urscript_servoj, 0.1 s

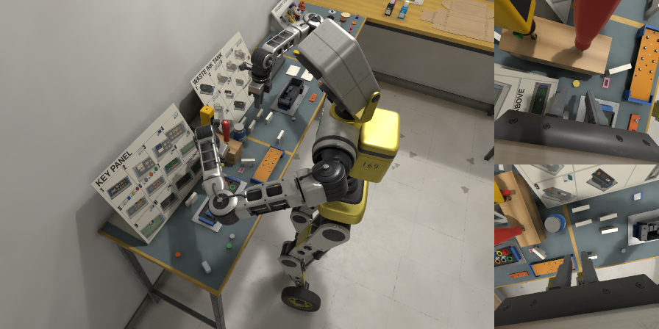R joints 106 56 -98 123 -80 89 -104, 360 -201 1051, 0 -1 -100, -16 -99 0, 18. L joints 70 26 -78 89 84 -77 -39, 455 22 933, -6 -34 -94, -99 16 0, 33. Torso joints 461. Base. Camera 121 806 1960, 17 -60 -78, -96 -29 2
servoj([1.8448, 0.9718, -1.7176, 2.1541, -1.4047, 1.5571, -1.8138]) # right
rq_move(213) # right
servoj([1.2146, 0.4530, -1.3585, 1.5596, 1.4728, -1.3418, -0.6877]) # left
rq_move(178) # left
set_torso([0.461])
set_base([0.000, 0.000, 0.0000])

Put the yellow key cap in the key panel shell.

servoj([1.8446, 0.9724, -1.7176, 2.1537, -1.4049, 1.5570, -1.8146]) # right
servoj([1.2050, 0.4326, -1.3672, 1.5498, 1.4577, -1.3302, -0.6768]) # left
set_base([0.000, 0.000, -0.0002])
